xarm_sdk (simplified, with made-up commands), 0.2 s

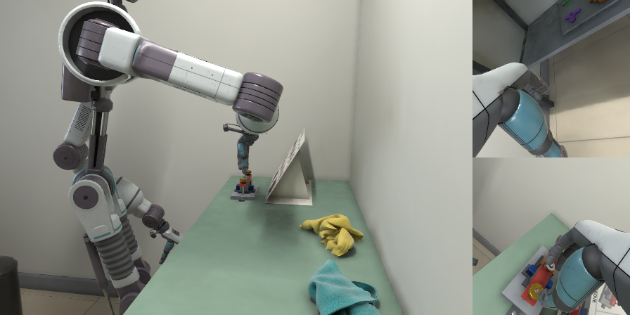R 503 162 912, 1 1 -100, 14 99 1, 46, tips 21 25 153, 34 91 155, 9 91 154. L 217 303 445, -6 16 -99, -100 -1 6, 119, tips 22 14 152, 30 -130 154, 6 -130 154. Camera 181 -1447 1281, 17 97 -20, 98 -18 0
right.set_servo_cartesian([503.1, 162.0, 912.3, 179.6, 0.4, 171.8])
right.set_gripper_position(327)
right.move_thumb(21.0, 24.8, 153.2)
right.move_index(33.8, 91.1, 154.5)
right.move_middle(8.8, 90.9, 154.2)
left.set_servo_cartesian([216.5, 303.3, 444.8, 176.4, 9.1, -89.8])
left.set_gripper_position(850)
left.move_thumb(21.5, 13.6, 151.9)
left.move_index(29.9, -129.7, 153.6)
left.move_middle(5.8, -130.2, 154.5)

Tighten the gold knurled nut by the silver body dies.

right.set_servo_cartesian([498.9, 149.6, 904.8, 179.1, -0.5, 186.6])
right.set_gripper_position(329)
right.move_thumb(21.2, 25.0, 153.2)
right.move_index(33.8, 91.9, 154.2)
right.move_middle(8.8, 90.1, 154.6)
left.set_servo_cartesian([216.8, 303.3, 444.8, 176.4, 9.1, -89.8])
left.move_thumb(21.6, 13.5, 151.9)
